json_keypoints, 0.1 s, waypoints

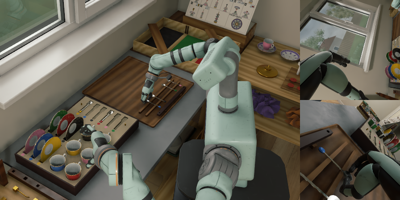R 387 -447 16, 0 0 -100, 40 92 0, 7, tips 15 26 91, 15 53 92, 5 36 62. L 471 309 451, 59 -26 -77, -30 81 -50, 81, tips 13 10 103, 18 -89 104, 3 -90 105. Camera 241 1026 1259, 7 -77 -64, -99 -15 7
{"right": {"points": [387.1, -447.1, 136.3, 382.1, -458.9, 16.2, 392.7, -434.6, 16.3], "thumb": [14.6, 25.6, 90.8], "index": [14.9, 53.2, 91.7], "middle": [5.4, 36.3, 62.0]}, "left": {"points": [400.4, 340.7, 543.5, 455.4, 350.1, 426.0, 485.7, 268.7, 476.7], "thumb": [12.7, 10.4, 103.3], "index": [17.8, -89.1, 104.2], "middle": [3.4, -89.6, 105.2]}}

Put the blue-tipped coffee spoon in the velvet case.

{"right": {"points": [387.0, -447.3, 136.3, 382.5, -457.9, 16.3, 392.1, -435.9, 16.4], "thumb": [14.9, 27.5, 90.8], "index": [15.0, 50.3, 91.6], "middle": [5.4, 36.3, 62.9]}, "left": {"points": [400.3, 340.6, 543.7, 455.2, 350.4, 426.1, 485.9, 269.1, 476.6], "thumb": [12.7, 10.3, 103.3], "index": [17.8, -89.0, 104.3], "middle": [3.4, -89.5, 105.3]}}
